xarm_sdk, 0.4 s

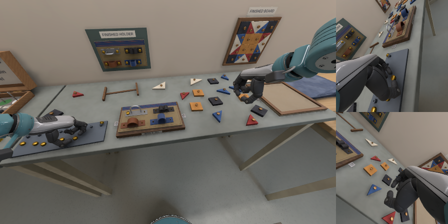R 473 -309 132, 0 0 -100, 100 0 0, 4, tips 18 33 107, 18 61 108, 6 44 74. L 483 299 5, 1 0 -100, -73 69 0, 12, tips 17 -28 106, 18 -66 108, 6 -44 74. Base. Head -9 46. Camera 206 -12 381, 69 -11 -72, -15 -99 0
right.set_servo_cartesian([472.9, -308.9, 131.8, 180.0, -0.1, 89.9])
right.set_gripper_position(39)
right.move_thumb(17.9, 32.8, 106.5)
right.move_index(17.9, 60.7, 108.2)
right.move_middle(6.4, 43.6, 74.5)
left.set_servo_cartesian([483.0, 298.7, 5.3, -179.9, 0.4, -133.2])
left.set_gripper_position(103)
left.move_thumb(17.4, -28.1, 106.4)
left.move_index(17.5, -65.7, 107.6)
left.move_middle(6.3, -43.7, 74.1)
base.move(0.0, 0.0, 0.0)
head.move(-8.8, 45.7)

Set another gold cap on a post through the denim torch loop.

right.set_servo_cartesian([473.0, -309.0, 131.7, 180.0, -0.2, 89.9])
right.set_gripper_position(35)
right.move_thumb(18.0, 32.8, 106.5)
right.move_index(17.8, 60.5, 108.0)
right.move_middle(6.3, 43.0, 74.1)
left.set_servo_cartesian([482.6, 298.6, 4.3, -179.8, 0.4, -133.2])
left.set_gripper_position(38)
left.move_thumb(17.4, -33.1, 106.4)
left.move_index(17.5, -60.7, 107.6)
left.move_middle(6.1, -43.1, 74.2)
